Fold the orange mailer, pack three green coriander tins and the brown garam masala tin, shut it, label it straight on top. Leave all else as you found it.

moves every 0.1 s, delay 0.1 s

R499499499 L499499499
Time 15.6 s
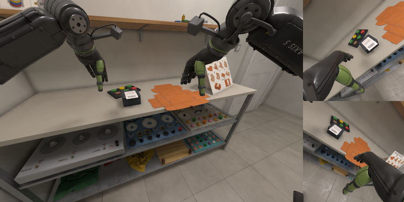C529 R533536341500600499475501597096t515488623i521606624m504606625r487607622l472604602e601525293 L445535352500600500525500403096t515512623i521394624m504394625r487393622l472396602e404524280 E486529

Lm500502500
Li498500500m500519499r500511501l500502501
Li496500500m500544485r500542494l502524507
Li495500500m501556462r502564467l506554496
Lm502543456r503553448l507562468
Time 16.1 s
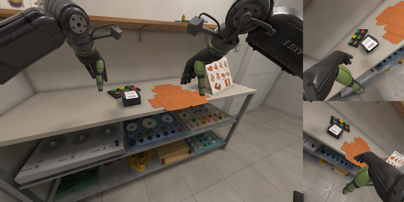C529 R533536341500600499476501597096t515488623i521606624m504606625r487607622l472604602e601525293 L444535352500600500525500403087t515512623i518395624m504426619r487420621l473409608e404524280 E486529

Li498500500m502520467r502526452l504540454
Lm501505486l502514464
Lm501502493r500500492
Lm500500495r500499497l501500497
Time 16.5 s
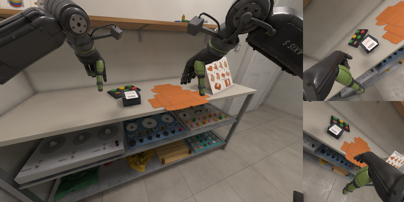C529 R533536341500600499476501597096t515488623i521606624m504606625r487607622l472604602e601525293 L444535352500600500525500403071t515512623i516395624m506457579r490461568l478462565e404524280 E486529

Rt507504501i500503499m500501500 Ll501500498
Rt537527501i501509496m500509499r500504499 Ll501500498
Rt558557487i503525486m500522495r499513495l497504497
Rt552583467i505531479m500539482r497528485l494509493 Ll500500498
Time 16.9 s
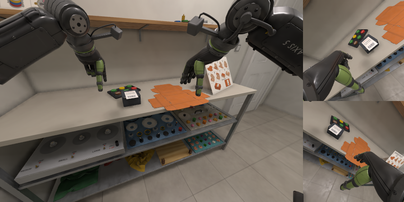C529 R533536341500600499476501597095t537500625i522610622m504611625r487609621l472604602e601525293 L444535352500600500525500403072t515512623i516395624m506457574r490460566l479462562e404524280 E486529

Rt513589453i505531475m500536479r495531480l490516486
Rt487564462l491516485
Ri501506493m501510491r498511489l493513486 Ll500499499
Rt487513492i500501498r499505494l497506493
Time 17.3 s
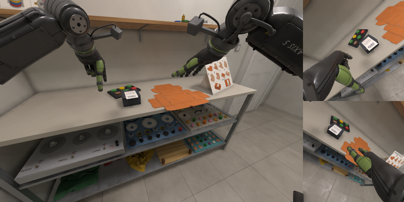C529 R533536341500600499476501597037t567595579i527644597m504651604r483641602l463618591e601525293 L444535352500600500525500403072t515512623i516395624m506457574r490460566l479462561e404524280 E486529

Rt492506497l498504495
Rt495503499i500500499l499502497 B501498500
Ri500500499r500501500 B503493501
R500499499l499502497 L500499499 B507485502
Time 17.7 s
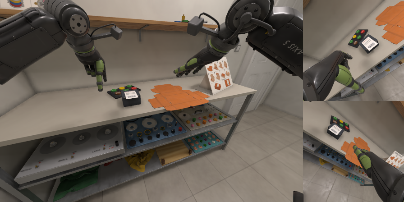C529 R533536341500600499476501597028t556604574i526640601m505653602r482645597l461621588e601525293 L444535352500600500525500403072t515512623i516395624m506457574r490460566l478461560e405524280 E486529

Ri500501499 B511477503
Ri501504495l499502497 B514469503
B517463504
B520457505
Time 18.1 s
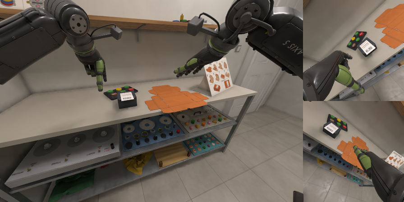C529 R533536341500600499476501597028t556604575i526640602m505653602r482645598l460621588e600525292 L445535352501600500525500403072t515512623i516395624m506457574r490460566l478461560e403524279 E486529

Ri500503496 B523452505
B525447506
B527443506
B528440507
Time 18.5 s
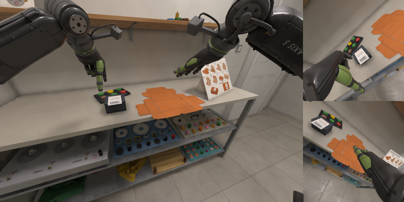C529 R533536341500600499476501597028t556604575i526640601m505653602r482645598l460620589e599525291 L444535352501600500525500403072t515512623i516395624m506457574r490460566l478461560e402524278 E486529

B529438507
B530436507
B530435507
B530436507
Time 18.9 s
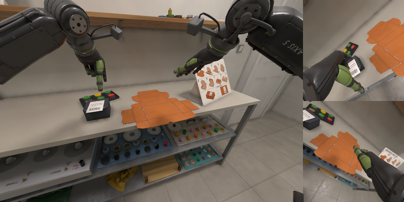C529 R533536341500600499476501597028t556604575i526640601m505653602r482645598l460620589e598525291 L444535352500600500525500403072t515512623i516395624m506457574r490460566l478461560e402524278 E486529

B529438507
B528441507
B527443507
B525447506
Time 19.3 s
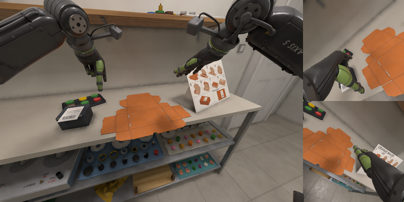C529 R533536341500600499476501597028t556604575i526640601m505653602r482645598l460620589e598525290 L444535352500600500525500403072t515512623i516395624m506457574r490460566l478461560e401524278 E486529

B522452505
B520458505
B517464504
B514470503
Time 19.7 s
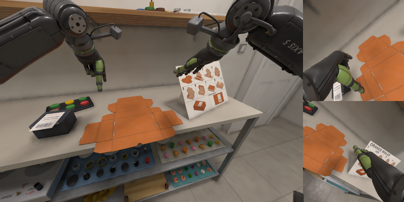C529 R533536340500600499476501597028t556604575i526640601m505653602r482645598l460620589e598525291 L444535352500600500525500403072t515512623i516395624m506457574r490460566l478461560e402524278 E486529

B511477503
B507485502
B503493501
hold
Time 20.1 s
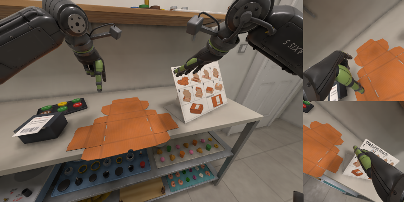C529 R533536340500600499475501597028t556604575i526640601m505653602r482645598l460620589e599525292 L444535352500600500525500403072t515512623i516395624m506457574r490460566l478461560e403524279 E486529

hold
hold
hold
hold
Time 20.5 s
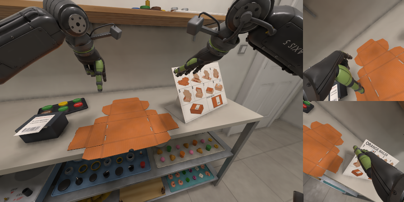C529 R533536341500600499475501597028t556604575i526640601m505653602r482645598l460620589e601525293 L444535352500600500525500403072t515512623i516395624m506457574r490460566l478461560e404524280 E486529

hold
hold
hold
R499499499
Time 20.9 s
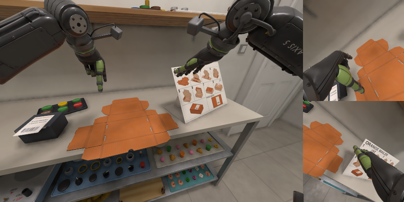C529 R533536341500600499476501597028t556604575i526640601m505653602r482645598l460620589e601525293 L444535352500600500525500403072t515512623i516395624m506457574r490460566l478461560e404524280 E486529

hold
Re502498500 L500500499e498498501
Le497497501
Re503496500 Le496496500
Re504496500 Le495496500
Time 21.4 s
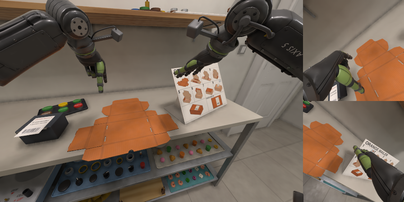C529 R533538341500600499475501597028t556604575i526640601m505653602r482645598l460620589e601526293 L445537352500600500525500403072t515512623i516395624m506457574r490460566l478461560e404525280 E486529

Re504494500 Le495495501
R499500499e504493499 Le494494501
Re505492499 Le494493500
Re505491499 Le493492500
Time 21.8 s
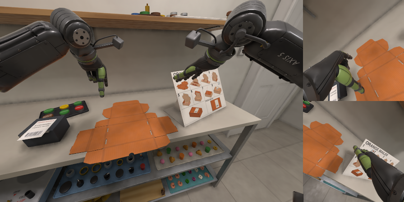C529 R533543341500600499475501597028t556604575i526640601m505653602r482645598l460620589e603529293 L445542352500600500525500403072t515512623i516395624m506457574r490460566l478461560e402528280 E486529

Re505490500 Le493492501
Re505490499 Le493491501
Re505489499 L499500499e493491500
Re505489499 Le493490500
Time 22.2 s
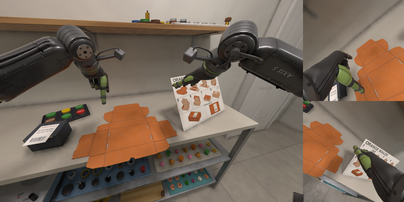C529 R533551341500600499475501597028t556604575i526640601m505653602r482645598l460620589e605532293 L445550352500600500525500403072t515512623i516395624m506457574r490460566l478461560e399532280 E486529

Re505488499 Le494490500
Re504488499 Le494490500
Re504489500 Le494491500
Re504488500 L499499498e495490500
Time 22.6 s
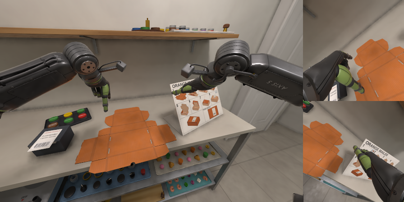C529 R533560341500600499475501597028t556604575i526640601m505653602r482645598l460620589e607536292 L445559352500600500525500403072t515512623i516395624m506457574r490460566l478461560e396536280 E486529

R499499499e504487499 Le495490500
Re503487499 Le495490500
Re503487500 Le496490500
R499499499e503487500 Le496490500
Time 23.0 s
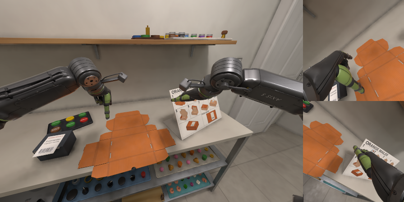C529 R533569341500600499476501597028t556604575i526640601m505653602r482645598l460620589e609540291 L445568352500600500525500403072t515512623i516395624m506457574r490460566l478461560e394541280 E486529

Re503487500 Le496490500
Re503486499 Le496489500
Re502485499 Le497489500
Re502487500 L499499498e497490500
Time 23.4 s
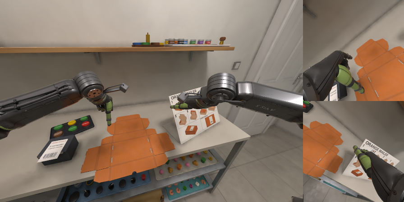C529 R533578341500600499475501597028t556604575i526640601m505653602r482645598l460620589e610543291 L445578352500600500525500403072t515512623i516395624m506457574r490460566l478461560e392545280 E486529

Re502488500 L499498498e497490500
Re501489500 Le498492500
Re500491501 Le499494500
Re500493501 Le499495500
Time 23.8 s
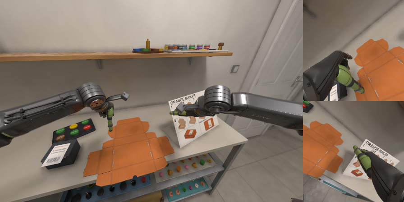C529 R533587340500600499475501597028t556604575i526640601m505653602r482645598l460620589e611546291 L444585352500600500525500403072t515512623i516395624m506457574r490460566l478461560e391549280 E486529

Re500493501 Le499495500
R500498499
hold
Re499498501 Le500499500
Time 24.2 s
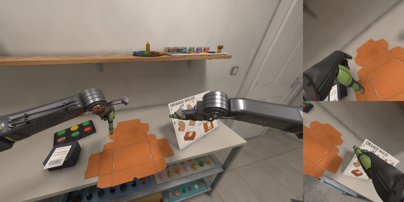C529 R533591340500600499475501597028t556604575i526640601m505653602r482645598l460620589e612548291 L444590352500600500525500403072t515512623i516395624m506457574r490460566l478461560e391551280 E486529

hold
hold
hold
hold
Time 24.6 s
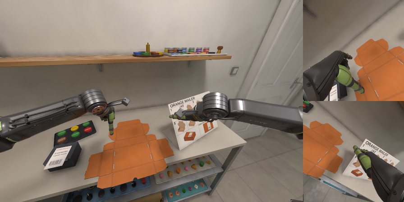C529 R533591340500600499475501597028t556604575i526640601m505653602r482645598l460620589e612548290 L444590352500600500525500403072t515512623i516395624m506457574r490460566l478461560e391551280 E486529

E501501
E513514
E536541
E562570
E577587
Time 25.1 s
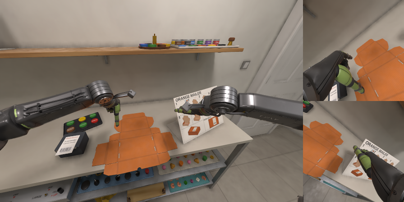C534 R543589337500600499484501599028t556604575i526640601m505653602r482645598l460620589e617546281 L455588356500600500517500401072t515512623i516395624m506457574r490460566l478461560e395549289 E491534

E573582
E551557
hold
hold
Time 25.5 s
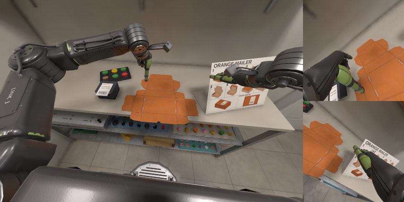C552 R571583323499600499512501599028t556604575i526640601m505653602r482645598l460620589e626540248 L492582365500600500489500401072t515512623i516395624m506457574r490460566l478461560e416543317 E507552

hold
hold
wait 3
R497499499500500501500
R493501497499501504500
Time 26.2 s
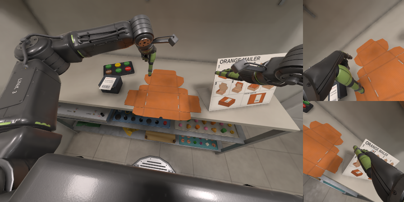C554 R573582321499600499514501599028t556604575i526640601m505653602r482645598l460620589e627539246 L495582366500600500486500401072t515512623i516395624m506457574r490460566l478461560e418543319 E508554

R487504495497503509500
R480507494495504514500
R474509492493506520500
R469509490491509525500
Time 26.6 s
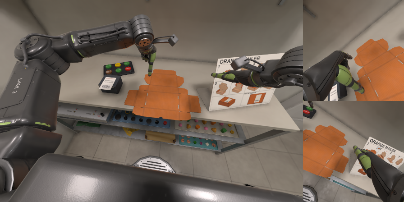C554 R566585319483598493518510598028t556604575i526640601m505653602r482645598l460620589e627540246 L495582366500600500486500401072t515512623i516395624m506457574r490460566l478461560e418543319 E508554

R464507488488512529500
R460503486484515533500
R458499486481518537500
R458493488477521540500
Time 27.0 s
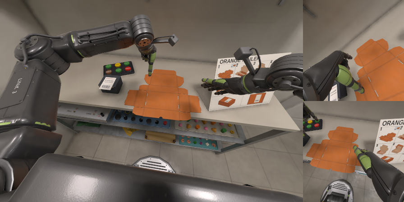C554 R548587314439578483526540588028t556604575i526640601m505653602r482645598l460620589e627543247 L495582366500600500486500401072t515512623i516395624m506457574r490460566l478461560e418543319 E508554

R459487491472524542500
R464483496467527543500
R470479501462530544500
R478477508457532544500e501515500
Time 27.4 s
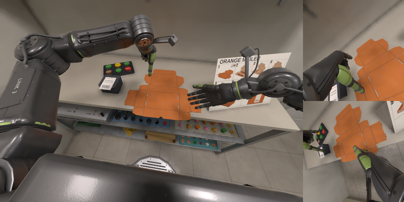C554 R531579312402519493513585550028t556604575i526640601m505653602r482645598l460620589e627547247 L495582366500600500486500401072t515512623i516395624m506457574r490460566l478461560e418543319 E508554

R487478515453532545500e501516499
R497483522451533545500e500515498
R506489527448533544500e500514498
R513498529446532544500e499515499
